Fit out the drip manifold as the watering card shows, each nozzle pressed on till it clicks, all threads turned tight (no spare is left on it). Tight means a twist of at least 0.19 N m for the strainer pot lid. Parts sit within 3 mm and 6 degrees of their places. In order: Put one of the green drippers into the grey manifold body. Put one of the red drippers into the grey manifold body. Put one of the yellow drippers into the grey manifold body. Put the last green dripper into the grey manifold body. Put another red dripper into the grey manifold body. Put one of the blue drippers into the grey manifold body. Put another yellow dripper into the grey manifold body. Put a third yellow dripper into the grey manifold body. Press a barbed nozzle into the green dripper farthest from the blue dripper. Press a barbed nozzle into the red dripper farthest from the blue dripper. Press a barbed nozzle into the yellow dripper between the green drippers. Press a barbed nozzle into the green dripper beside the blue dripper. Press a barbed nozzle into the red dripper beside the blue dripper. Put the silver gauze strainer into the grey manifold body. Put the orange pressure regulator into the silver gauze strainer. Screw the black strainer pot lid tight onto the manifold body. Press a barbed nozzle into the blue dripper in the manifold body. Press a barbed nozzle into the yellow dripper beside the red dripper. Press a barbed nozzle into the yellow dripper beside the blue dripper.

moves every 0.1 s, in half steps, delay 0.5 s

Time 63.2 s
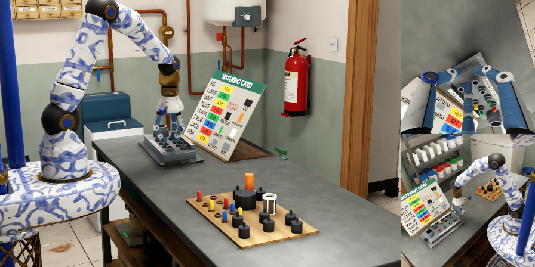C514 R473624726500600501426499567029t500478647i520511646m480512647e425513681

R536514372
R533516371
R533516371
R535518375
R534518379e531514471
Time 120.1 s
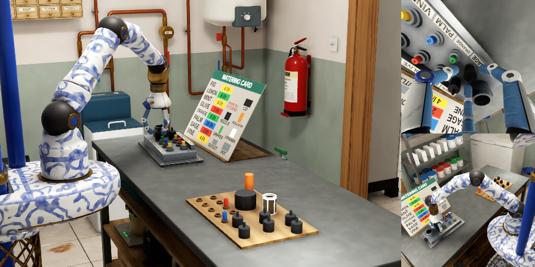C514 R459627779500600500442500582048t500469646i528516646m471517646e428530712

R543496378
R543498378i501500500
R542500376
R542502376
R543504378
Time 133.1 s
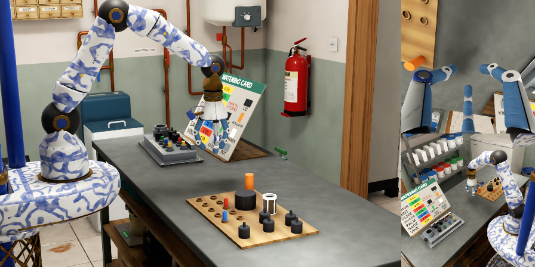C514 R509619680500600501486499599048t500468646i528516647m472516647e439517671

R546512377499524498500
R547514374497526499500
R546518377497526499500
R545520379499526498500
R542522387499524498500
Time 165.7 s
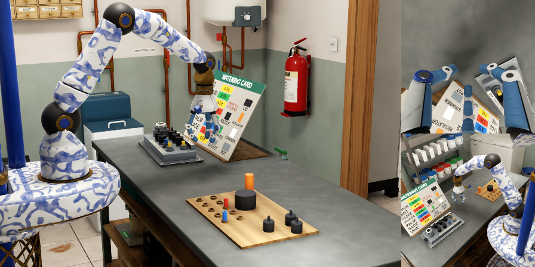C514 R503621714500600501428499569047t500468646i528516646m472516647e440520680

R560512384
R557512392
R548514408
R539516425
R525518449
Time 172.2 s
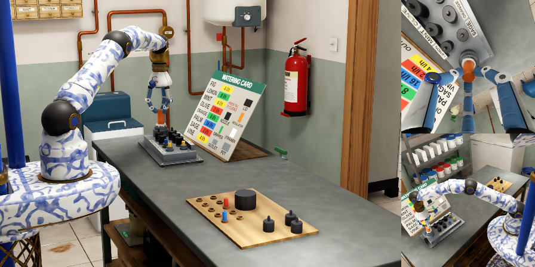C514 R459614800500600500428500570021t500482646i517510646m484509647e429544724

R499510498
hold
hold
hold
Rt500503499i497498499m504498499
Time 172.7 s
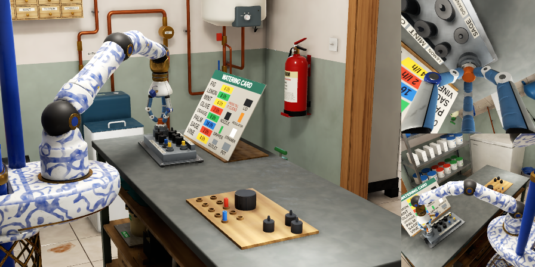C514 R459622800500600500428500570021t500482646i517510646m484509647e430545725

R500500500t500501500i499500500m501500500
Rt500499500i501500500m499500500
Rt500498500i501501500m499501500
R500500500t500497499i502501499m498501499
Rt500497500i502501500m498501500
Rt500492500i507504500m492505500
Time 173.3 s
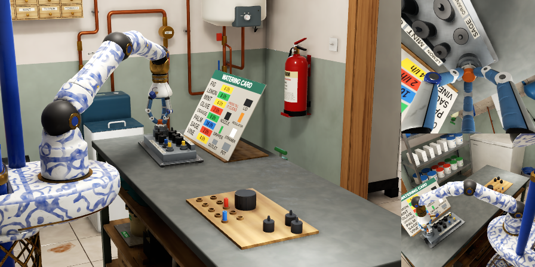C514 R459623800500600500428500570022t500482646i518510646m484509647e429545725

R500498500t500487500i512507500m488507500
R499488498t500483500i516509500m484509500
R502478493t500482500i517510500m484509500
R512476470500498500500i511506500m488507500
R525482443i505503500
R537490415500496500500
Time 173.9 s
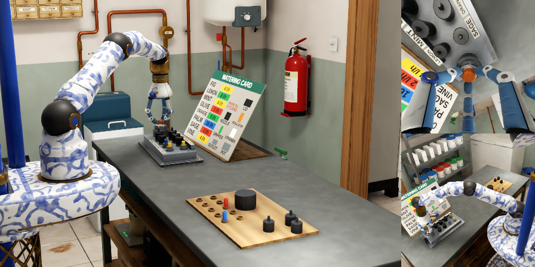C514 R459623800500600500428500570034t500475647i523513646m479512647e429545725

R544496397498496501500
R545498386498496501500
R548500380
R550504380498496501500
R550506382498496501500
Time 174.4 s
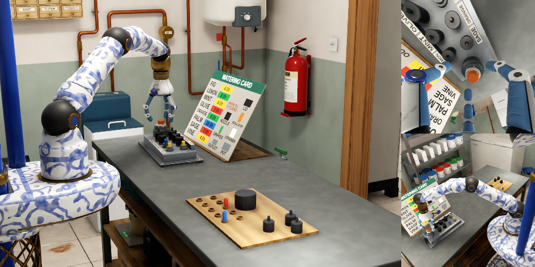C514 R462619791500600501427500569074t500455647i539523646m461523647e431535717

R550506380498496501500
R550504380
R548506380500496500500
R548508382
R550508382498496501500
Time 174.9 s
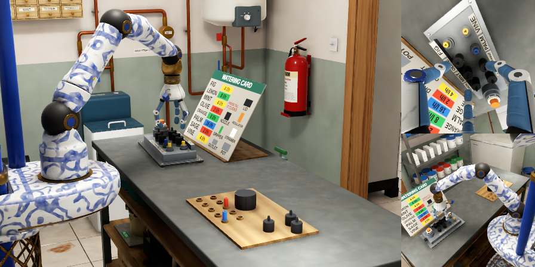C514 R475620761500600501425500566075t500454647i539523646m460523647e433523697

R550508382
R548508382497498499500
R548508380499496498500
R550510380e512502465
R550510380498496501500
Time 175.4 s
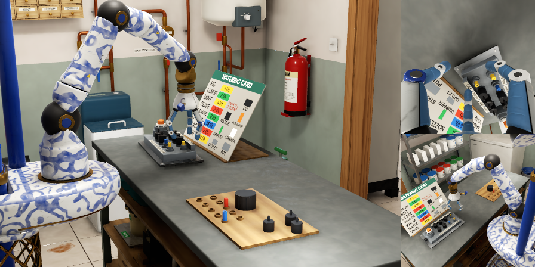C514 R487622729500600501423499563075t500454647i539523646m460523647e434517682

R548510382498496501500
R550510380499496498500
R550510380
R550512382499498498500
R550512382497496499500
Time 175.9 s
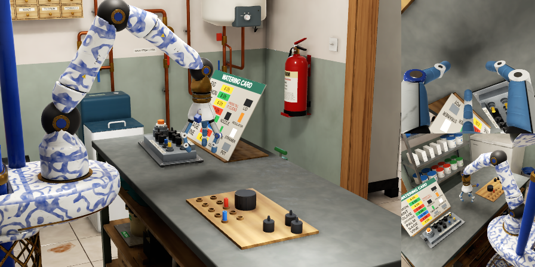C514 R500624697500600501421499561075t500454647i539523646m460523647e438517671

R548512382497496499500
R547512385499496498500
R545514390
R536514406500496500500
R529512426
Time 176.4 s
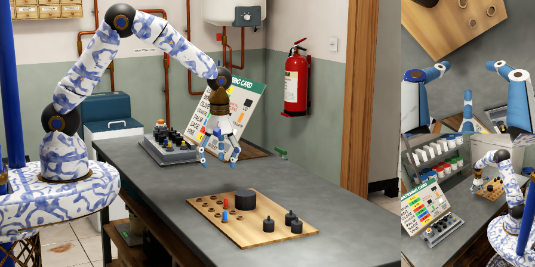C514 R513627665500600501419499558075t500454647i539523646m460523647e446522659

R522512451
R514512469
R506508487
hold
R498500501499500498500
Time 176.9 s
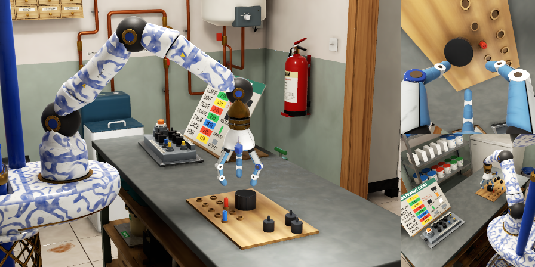C514 R524631637499600501417499555075t500454647i539523646m460523647e454531647

hold
R500498500
hold
hold
R501512497t500505500i496498500m504497500
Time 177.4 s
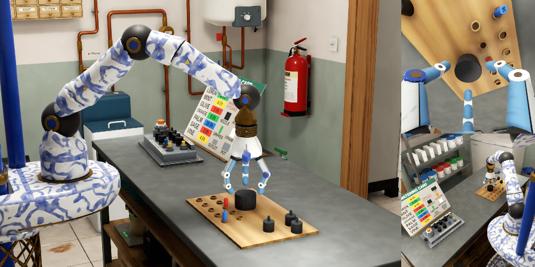C514 R527633631499600500417499555075t500454647i539523646m460523647e456533645

R503526497
R501528497t500505500i496498500m504497500
R500522500t500505500i496498500m505498500
R500510500t500505500i496497500m505498500
Rt500505500i496497500m505498500
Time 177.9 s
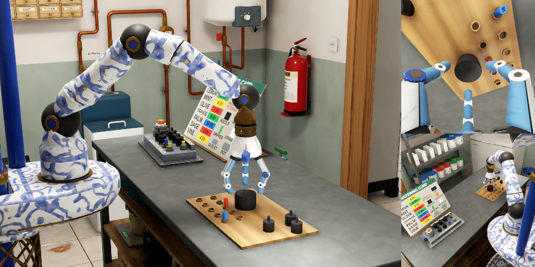C514 R527633631500600500416500555075t500455647i539523646m460523647e456533645

R500500500t500505500i496497500m505497500
Rt500505500i496498500m505497500
Rt500501500i499500500m501499500
R500498500t500503499i495498499m505497498
R498488501t500507498i491495498m510494497
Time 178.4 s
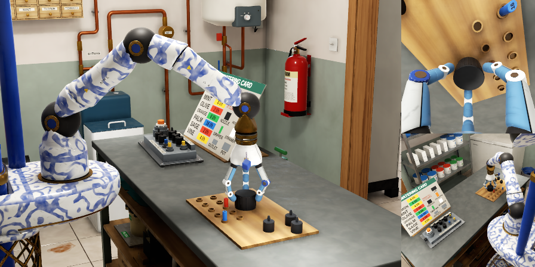C514 R527638631500600500416500555059t500464647i533519647m467519647e458536645

R498476505500498500500t500509497i488493496m513493495
R489468526500488500500m512493496
R478468554500478500500
R466472582500474500500
R456474603500474500500m511494497e465458548
R453476615501474502500
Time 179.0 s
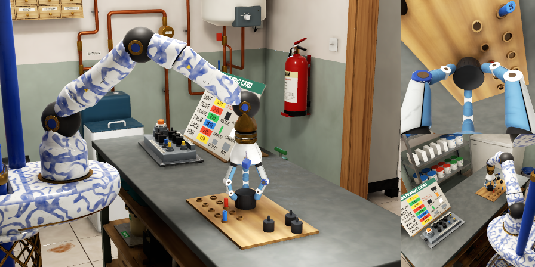C514 R527636631500600500416500555054t500466646i531518647m470518647e457534645

R450478620501474502500
R450480620501474502500
R449480621501472502500
R450482618501472502500
R452482618501474502500
